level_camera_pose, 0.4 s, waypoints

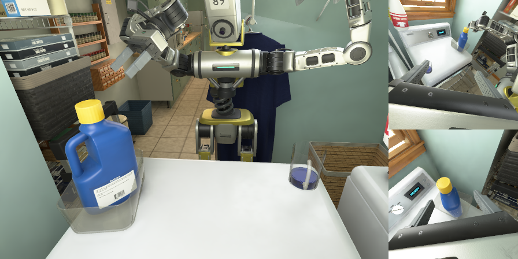R -191 123 597, -65 57 -50, -60 0 80, 95. L 384 -10 823, -72 47 -52, -59 0 81, 110. Camera 1453, -3 46 89, 100 5 0
R452531399435557450440500580095 L596497456428547448441500581110

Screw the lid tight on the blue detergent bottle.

done
